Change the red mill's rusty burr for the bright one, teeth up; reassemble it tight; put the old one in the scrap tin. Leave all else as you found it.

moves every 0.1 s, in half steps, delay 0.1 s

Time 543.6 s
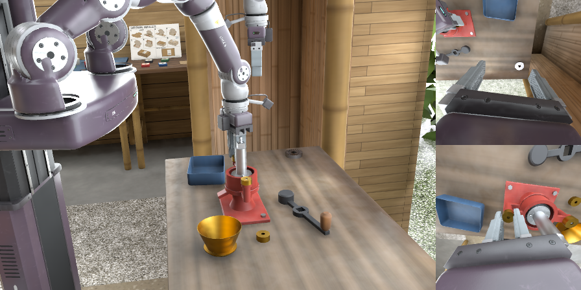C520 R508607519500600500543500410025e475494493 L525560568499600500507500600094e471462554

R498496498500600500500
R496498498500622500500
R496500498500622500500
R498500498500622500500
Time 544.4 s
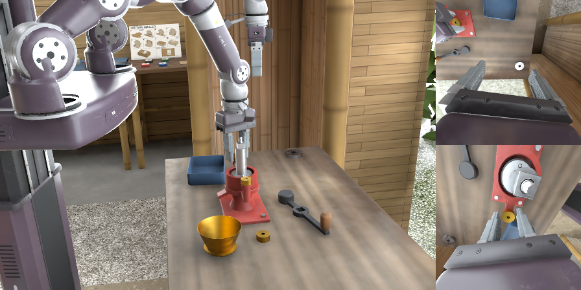C520 R508607519500600500405500469036e475494493 L525560568499600500507500600094e471462554

R498498498500622500500
R498498498500622500500
R498498498500624500500
R498498498500622500500
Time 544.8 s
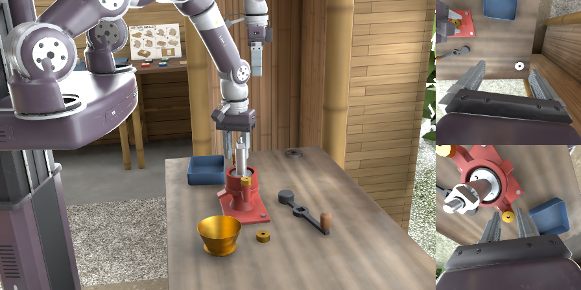C520 R508607519500600500411500545036e475494493 L525560568499600500507500600094e471462554

R498498498500622500500
R498498498500622500500
R498500498500622502500
R498500498502622502500
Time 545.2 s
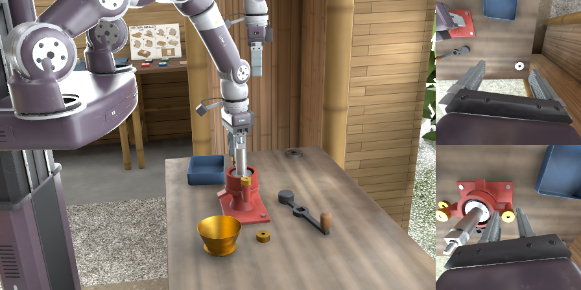C520 R508607519500600500490500600036e475495493 L525560568499600500507500600094e471462554

R498498498500624500500
R498498498500622500500
R496498498500622500500
R498498498500622500500
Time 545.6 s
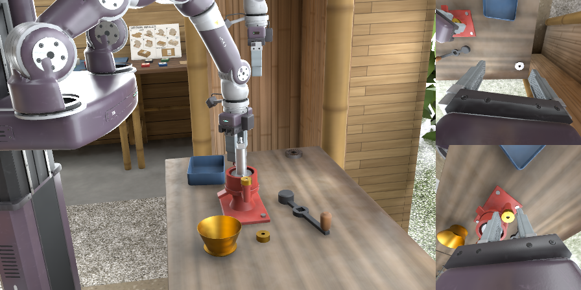C520 R508607519500600500572500570036e475495493 L525560568499600500507500600094e471462554

R498498498500622500500
R498498498500622500500
R498498498500606500485
R498498500500524500500e506496504 Le502504500
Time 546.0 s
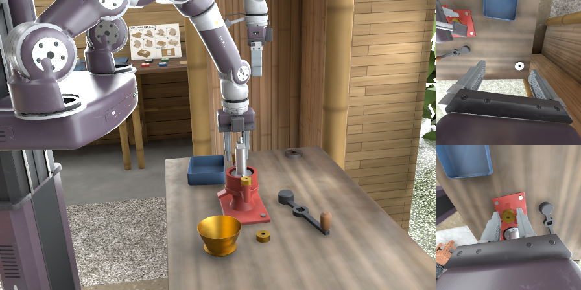C520 R508607519500600500600500492026e475495493 L525560568499600500507500600094e471462554

R498498500500434498500
R498498500500386498500
R498498500502378500494
R498498498502378500500
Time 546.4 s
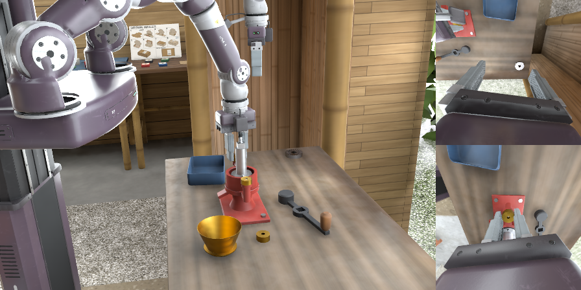C520 R508607519500600500585500553026e475494494 L525560568499600500507500600094e471462554

R498498498500378500500
R498496498500376498500
R498496498500376498500
R498496500500378500500
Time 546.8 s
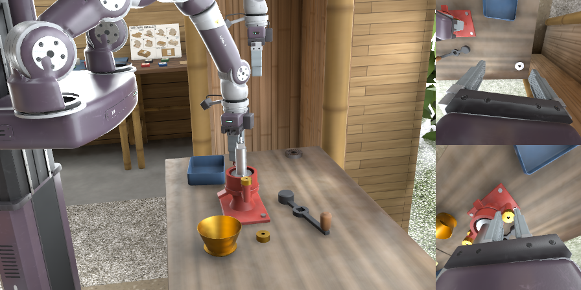C520 R508607519500600500511500599026e475494493 L525560568499600500507500600094e471462554

R498496500500378500500
R498496500502378498500
R498496500502376498500
R498496500500376500500
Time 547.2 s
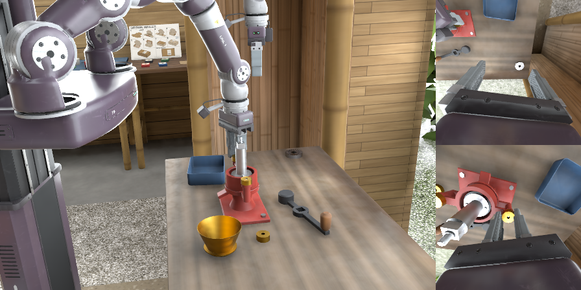C520 R508607519500600501438500578026e475494493 L525560568499600500507500600094e471462554

R498496500500378500500
R498496500500378498500
R498496500502376498500
R498494500502378500500
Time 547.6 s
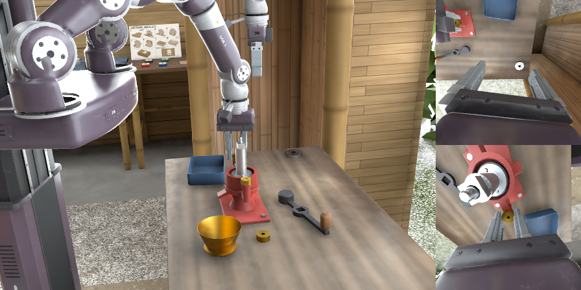C520 R508607519500600500400500500026e475494493 L525560568499600500507500600094e471462554

R498494500500378498500
R498494500500378498500
R498494500502378500500
R498494500502376500500
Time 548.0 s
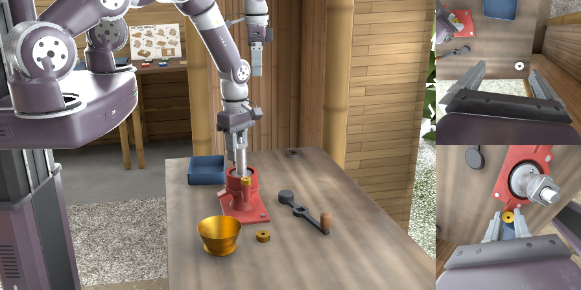C520 R508607519500600500437500422026e475494493 L525560568499600500507500600094e470462554

R498496498502376498500
R498498498500378498500
R498498498500386500500
R498498498500426500500
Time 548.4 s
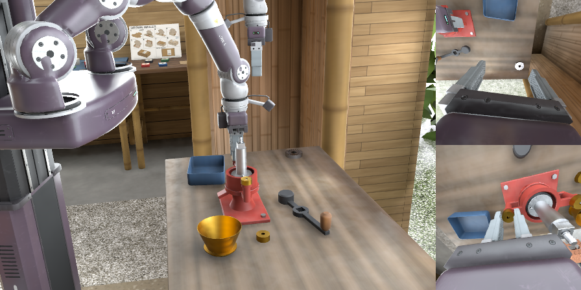C520 R508606519500600500531500405026e475494493 L525560568499600500507500600094e471462554

hold
hold
hold
R498488498
R498474498500502500500
